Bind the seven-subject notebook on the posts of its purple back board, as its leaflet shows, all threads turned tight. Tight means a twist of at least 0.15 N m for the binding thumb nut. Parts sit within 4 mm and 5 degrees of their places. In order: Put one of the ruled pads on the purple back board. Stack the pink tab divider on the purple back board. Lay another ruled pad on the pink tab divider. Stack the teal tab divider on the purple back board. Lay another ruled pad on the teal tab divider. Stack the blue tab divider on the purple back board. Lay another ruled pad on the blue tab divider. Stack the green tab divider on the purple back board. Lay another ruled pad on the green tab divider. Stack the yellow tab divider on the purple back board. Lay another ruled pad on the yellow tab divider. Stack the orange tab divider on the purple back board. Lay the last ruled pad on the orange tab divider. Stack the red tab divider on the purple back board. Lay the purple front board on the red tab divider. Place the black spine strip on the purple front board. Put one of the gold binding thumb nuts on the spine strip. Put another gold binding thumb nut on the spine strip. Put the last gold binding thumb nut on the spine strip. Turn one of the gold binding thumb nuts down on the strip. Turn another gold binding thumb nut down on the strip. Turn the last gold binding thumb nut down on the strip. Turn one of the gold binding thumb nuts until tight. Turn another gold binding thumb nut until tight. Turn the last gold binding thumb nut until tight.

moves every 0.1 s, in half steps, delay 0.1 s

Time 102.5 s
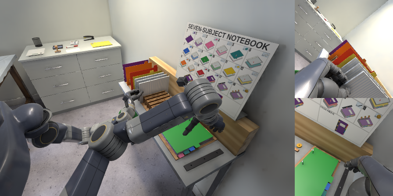C536 R546608340482597514590510543096t515488623i521606624m504606625r487607622l472604602e469598318 L489630432571500570570500429000t515461624i521446625m504445625r488444622l473447610e409674385

L498482500t506462477r501506497
L496464499t506463478i501522489m500511494r501507497l501502499e512482519
L493436496502504498500e516472528
L489414493506508501500r500506497e519466533
L494404482513510505500e519464533
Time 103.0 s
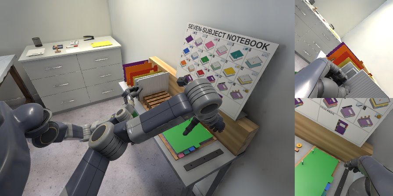C536 R546608340482597514590510543096t515488623i521606624m504606625r487607622l472604602e469598318 L488619432573500569569502427000t516459623i522446625m504446625r488445622l473448609e412669391

L501410469521512509500e516464530
L513434454532510513500m501509495r501503499l500501500e505476522
L524462440542508516500m501508496r500501500e497490512
L536490424547502517500e498500502
L545514410551496518500e503504497
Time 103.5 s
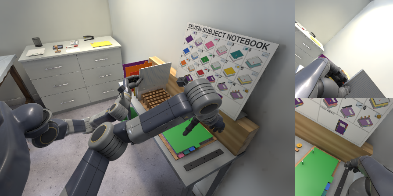C536 R546608340482597514590510543096t515488623i521606624m504606625r487607622l472604602e469598318 L491602422579494561561527425000t516459623i522446625m504447624r488448620l473449609e414663396

L549530400553496518500e508504494
L550538399553496518500e513502495
L551544395553496518500e522496495
L551548395553496518500e528492494
L551548393553496518500e533490491
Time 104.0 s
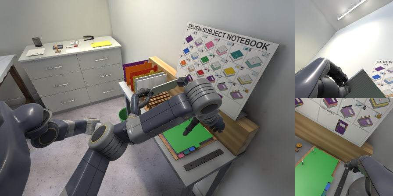C536 R546608340482597514590510543096t515488623i521606624m504606625r487607622l472604602e469598318 L505610396579479558554570452000t517459623i522446625m505447624r487448620l473449609e417663394

L549546394553494520500t503463478l501501499e540488489
L549546394553494520500
L548548398551496518500
L543544409544498516500
L536538424536498514500t502463478i498524488
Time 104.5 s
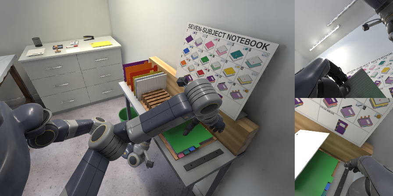C536 R546608340482597514590510543096t515488623i521606624m504606625r487607622l472604602e469598318 L521625364582467547537593500000t517458623i522445625m505447624r487448620l473449609e430660390

L525528444524498510500
L514518466515498506500
L506508483508500502500t502465479i499526487
hold
hold
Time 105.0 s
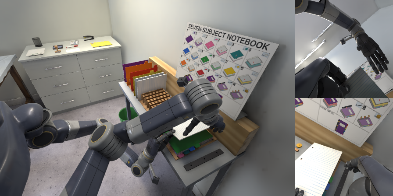C536 R546608339482597514590510543096t515488623i521606624m504606625r487607622l472604602e469598318 L526631353583465543531594516000t517457623i520444626m505446624r487448620l473449608e434660387

hold
L498506500504500499500
L498514500508502500500
L498520500511502498500t501465479i498527485m500509495
L498524500511500496500
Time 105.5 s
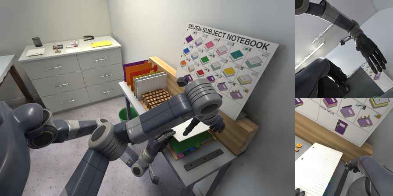C536 R546608339482597514590510543096t515488623i521606624m504606625r487607622l472604602e469598318 L526633353584464541531593520000t517457623i521444626m505446624r487448620l473449608e433660388

L498522500504500499500
L498516498
L498510498495500503500t500466480
L498506500493500503500
L498502500494500501500
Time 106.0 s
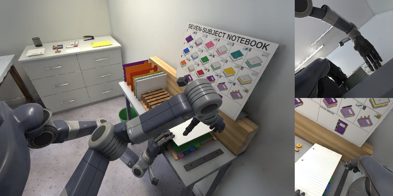C536 R546608340482597514590510543096t515488623i521606624m504606625r487607622l472604602e469598318 L526638353584463540530593521000t517457623i521444626m504446624r487448621l473449608e433661387

hold
L498498498500500500500
hold
Lt499468482i498524488m501509496r501501500l501500500
L498500500499500506500t497475488i499520491m500506497r501500501
